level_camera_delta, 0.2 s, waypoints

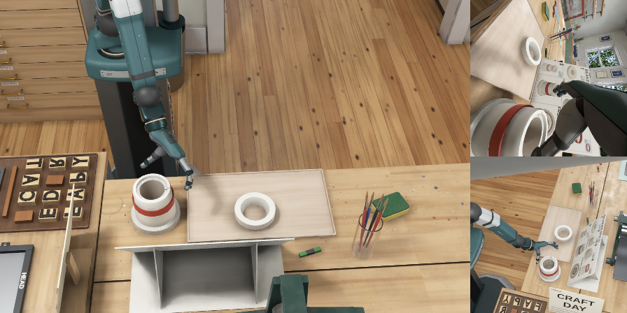R -194 1258 1014, -29 81 -51, 86 -1 -50, 96, tips 15 -30 113, 21 123 113, 5 124 114. Camera 1409, 0 75 66, 100 0 0

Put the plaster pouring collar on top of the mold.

R562508505502489500500t500500500i500501500m500500500
